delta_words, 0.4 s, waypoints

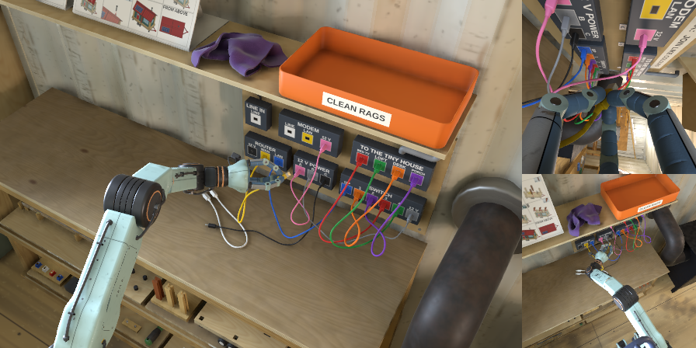R 48 1066 1087, 98 11 14, 16 -89 -43, 5, tips 0 -13 146, 5 3 143, -11 7 146. Base. Camera 1298, 0 70 72, 100 0 0

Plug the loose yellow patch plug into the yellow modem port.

R right 2 up 13 near 2 tipnear 20 ccw 11 tipright 10 close 5t500509495i499499499m509489493 B500500500
